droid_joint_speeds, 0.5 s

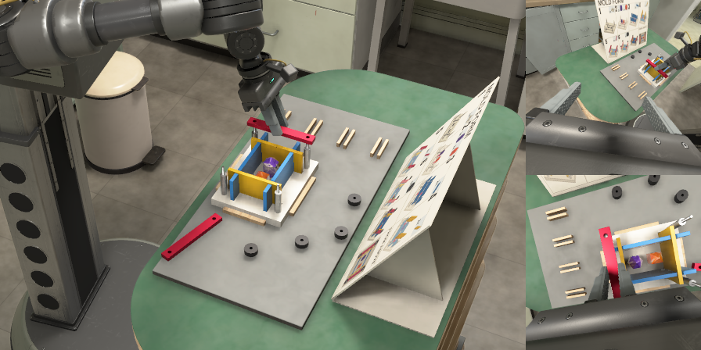R joints 106 -7 -116 112 -71 -12 36, 469 -13 116, 35 -6 -93, -16 -99 0, 18. L joints 50 74 -25 111 -67 21 -107, 510 371 295, 43 -68 -59, -85 -53 0, 110. Torso joints 807. Base. Camera 821 -1314 1246, -21 70 -68, 96 28 -1

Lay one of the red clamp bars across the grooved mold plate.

[-0.05, -0.01, -0.03, -0.03, 0.01, -0.05, -0.01, 1.00, 0.00, 0.00, 0.00, 0.00, 0.00, 0.00, 0.00, 0.00, 0.000, 0.000, 0.000, 0.000]
